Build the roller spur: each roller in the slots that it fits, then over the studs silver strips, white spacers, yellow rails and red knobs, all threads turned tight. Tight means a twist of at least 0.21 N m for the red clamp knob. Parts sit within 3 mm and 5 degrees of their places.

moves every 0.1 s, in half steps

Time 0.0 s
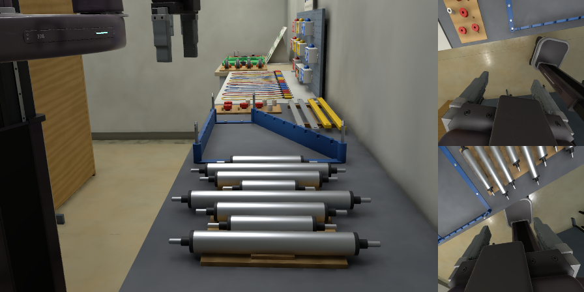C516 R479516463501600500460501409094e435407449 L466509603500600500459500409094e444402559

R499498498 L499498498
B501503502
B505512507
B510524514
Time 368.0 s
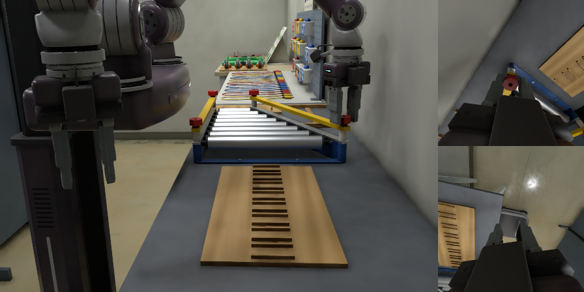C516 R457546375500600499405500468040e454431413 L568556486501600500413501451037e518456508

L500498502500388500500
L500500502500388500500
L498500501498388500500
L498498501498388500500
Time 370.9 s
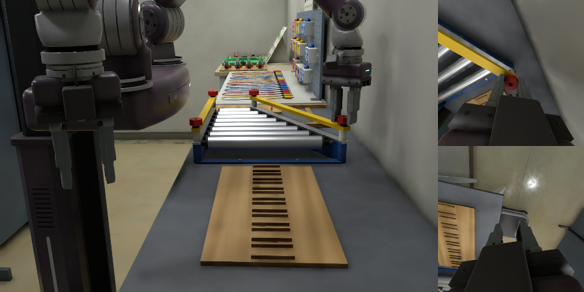C516 R457546375500600499405500468040e454431413 L568556486501600500562500422029e518456509

L500498502500612500500
L500498502500612500500
L500498502500612500500
L500498502500612500500
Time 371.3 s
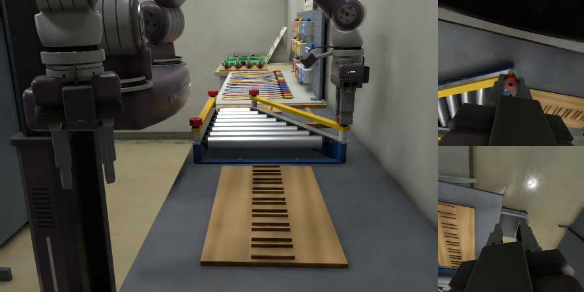C516 R457546375500600499405500468040e454431413 L568556486501600500494500400029e518456509

L500498502500612500500
L500498502500610500500
L500498502500610500500
L500498502500612500500
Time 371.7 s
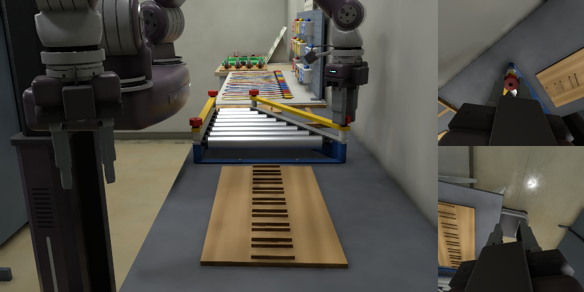C516 R457546375500600499405500468040e454431413 L568556486500600500416500446029e518456509

L500498502500612500500
L500498502500612500500
L500498502500612500500
L500498502500602500500
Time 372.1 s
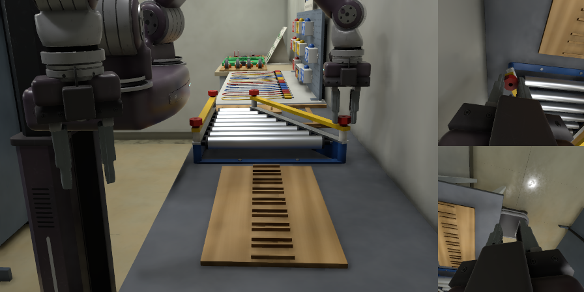C516 R457546375500600499405500468040e454431413 L568556486500600500403500525029e518456509

L500498502500584500500
L500498502500554500500
L500498502500524500500
hold
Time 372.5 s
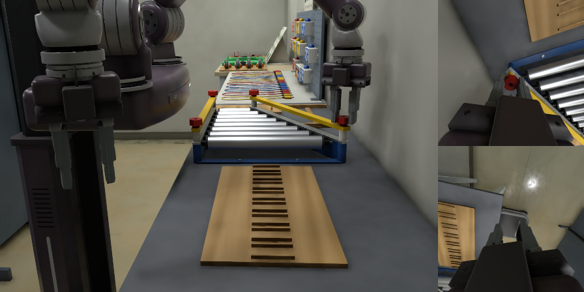C516 R457546375500600499405500468040e454431413 L568556486500600500417500556029e518456509

hold
L500498502500498500510
L500498502500498500508
hold
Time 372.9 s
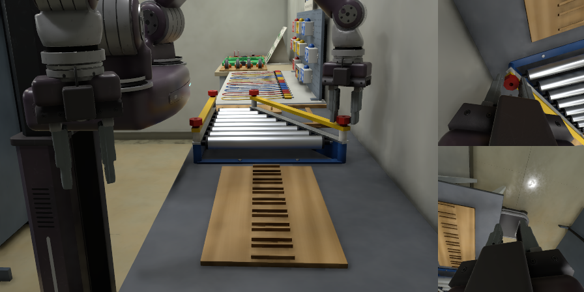C516 R457546375500600499405500468040e454431413 L568556486500600500417500555037e518456509

hold
L498498501500490500500
L498498501500462500500
L498500501500430500500
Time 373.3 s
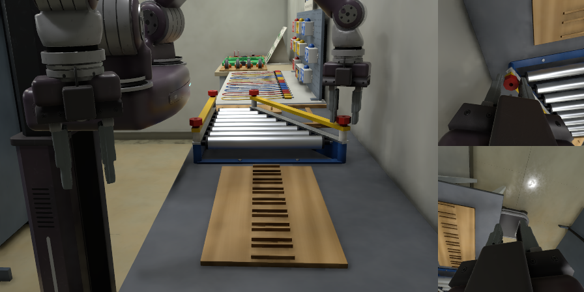C516 R457546375500600499405500468040e454431413 L568556486500600500408500538037e518456508

L498500501500406500500
L498498501500394500500
L500498502500390498500
L499498504500388498500
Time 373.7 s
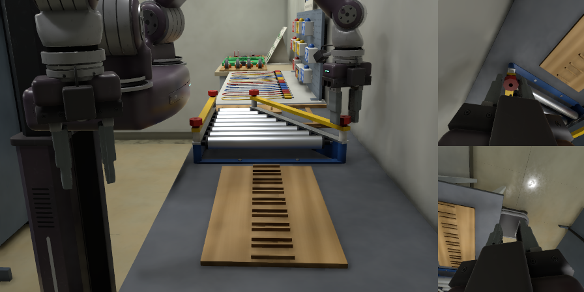C516 R457546375500600499405500468040e454431413 L568556486501600500408501461037e518456508

L497498503498388500500
L498498501498388500500
L500498502500388500500
L500498502500388500500
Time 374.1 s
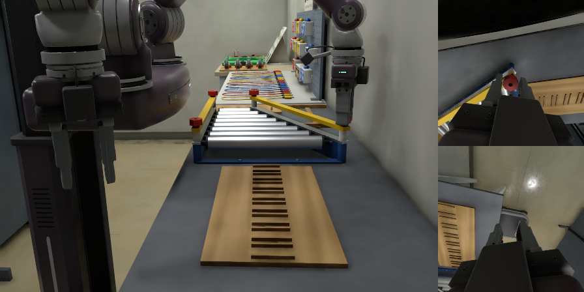C516 R457546375500600499405500468040e454431413 L568556486501600500458501409037e518456508

L498498501498388500500
L498498501498388500500
L498498501498388500500
L500500502500388500500
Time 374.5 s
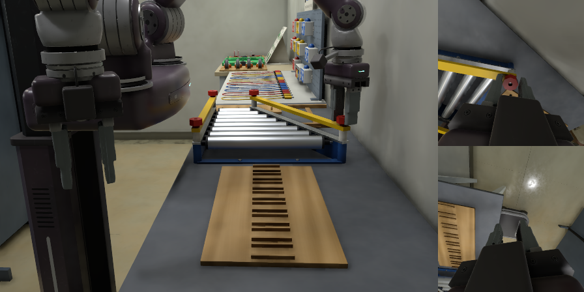C516 R457546375500600499405500468040e454431413 L568556486501600500548499413037e518456509

L499500504500388500500
L500498502498390500500
L498498501498390500500
L498498501500392500500
